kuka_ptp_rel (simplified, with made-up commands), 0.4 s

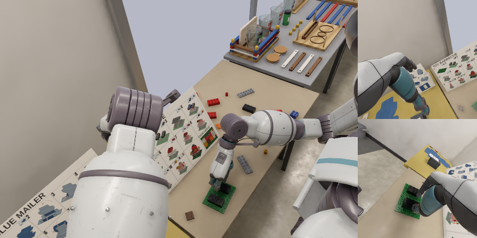R joints 27 21 -41 120 52 -82 -38, 412 74 58, -1 5 -100, -3 100 5, 11, tips 22 40 153, 22 88 155, 9 54 93. L joints 105 80 -66 134 78 -86 53, 520 328 506, 0 0 -100, -100 0 0, 119, tips 22 14 152, 30 -130 154, 6 -130 154. Torso joints 535. Base. Camera 110 517 1052, 50 -46 -74, -76 -64 -12

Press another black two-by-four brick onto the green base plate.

R: PTP_REL {A1 -0.47, A2 0.25, A3 0.36, A4 -0.17, A5 0.70, A6 0.69, A7 -0.63}
R: GRIP(1.7)
R: SET_thumb({thumb_x 0.2, thumb_y 5.6, thumb_z -1.9})
R: SET_index({index_x 1.3, index_y -7.8, index_z -1.1})
R: SET_middle({middle_x 0.0, middle_y 0.0, middle_z -1.1})
